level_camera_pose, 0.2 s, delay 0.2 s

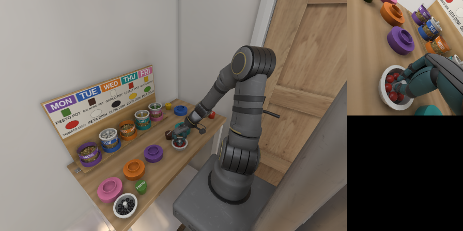R 21 575 576, 0 100 0, -100 0 -1, 5, tips 13 29 104, 17 45 105, 3 47 105. Base. Camera 1486, -1 58 82, 100 2 0
R505644394500600500400500499005t500500500i500500500m500500500 B500500500

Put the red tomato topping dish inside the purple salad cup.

R502638393500600500400500498000t500510497i500494498m501496498
